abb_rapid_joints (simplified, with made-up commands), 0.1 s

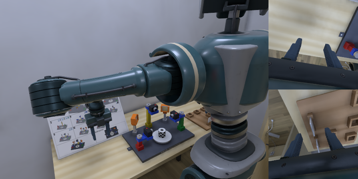R joints 74 64 -125 131 -134 72 -9, 246 -293 88, 0 -20 -98, 100 0 0, 57. L joints 94 81 -121 117 77 -66 37, 341 380 162, 0 0 -100, -3 -100 0, 56. Torso joints 478. Base. Camera -294 522 662, 81 -43 -40, -49 -87 -6
T_ROB_R: MoveAbsJ [73.7,64.2,-124.7,131.1,-134.1,72.3,-8.8], v10, fine, tool0;
T_ROB_R: g_MoveTo 57.3;
T_ROB_L: MoveAbsJ [94.5,81.2,-121.5,117.0,77.5,-65.8,36.7], v10, fine, tool0;
T_ROB_L: g_MoveTo 56.2;
Set_torso [477.6];
Set_base [0.0,0.0,0.0];

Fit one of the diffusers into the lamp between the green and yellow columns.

T_ROB_R: MoveAbsJ [71.6,62.2,-125.0,128.9,-135.9,71.6,-7.8], v100, fine, tool0;
T_ROB_R: g_MoveTo 21.8;
Set_base [0.1,-0.1,0.0];
